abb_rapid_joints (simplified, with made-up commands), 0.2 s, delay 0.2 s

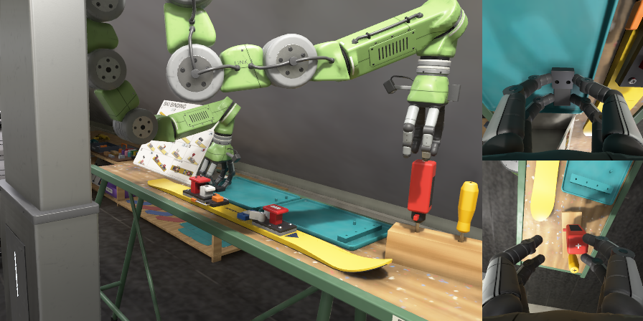R joints 34 5 82 26 115 153 66, 474 -464 1111, -2 2 -100, 96 27 -1, 61, tips 18 -38 146, 18 39 146, -18 39 146, -18 -39 146. L joints -3 3 17 82 124 128 135, 488 222 882, 0 18 -98, -100 0 0, 27, tips 18 21 146, 18 -22 146, -18 -20 145, -18 19 146. Torso joints 827. Base. Camera -359 -856 1249, 65 73 -20, 75 -66 4
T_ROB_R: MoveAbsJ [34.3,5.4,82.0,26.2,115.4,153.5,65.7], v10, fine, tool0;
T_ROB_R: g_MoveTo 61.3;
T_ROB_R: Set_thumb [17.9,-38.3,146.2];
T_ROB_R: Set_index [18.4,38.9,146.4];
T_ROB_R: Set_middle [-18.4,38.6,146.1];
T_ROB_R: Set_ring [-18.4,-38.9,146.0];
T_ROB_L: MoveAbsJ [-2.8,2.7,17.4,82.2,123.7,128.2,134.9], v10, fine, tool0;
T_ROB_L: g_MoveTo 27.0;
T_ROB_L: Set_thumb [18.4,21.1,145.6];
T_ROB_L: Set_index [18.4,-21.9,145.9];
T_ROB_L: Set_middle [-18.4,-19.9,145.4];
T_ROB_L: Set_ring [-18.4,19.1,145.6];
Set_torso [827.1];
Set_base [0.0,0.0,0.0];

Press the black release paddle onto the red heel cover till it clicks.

T_ROB_R: g_MoveTo 61.5;
T_ROB_R: Set_thumb [17.9,-39.1,146.1];
T_ROB_R: Set_index [18.4,39.3,146.3];
T_ROB_R: Set_middle [-18.4,38.9,146.1];
T_ROB_R: Set_ring [-18.4,-39.1,146.0];
T_ROB_L: MoveAbsJ [-2.8,2.0,19.0,83.0,121.8,131.0,132.8], v40, fine, tool0;
T_ROB_L: g_MoveTo 12.0;
T_ROB_L: Set_thumb [18.4,-12.8,127.2];
T_ROB_L: Set_index [18.4,25.6,115.1];
T_ROB_L: Set_middle [-18.4,25.6,116.0];
T_ROB_L: Set_ring [-18.4,-26.8,115.0];
Set_base [-0.2,0.0,0.0];
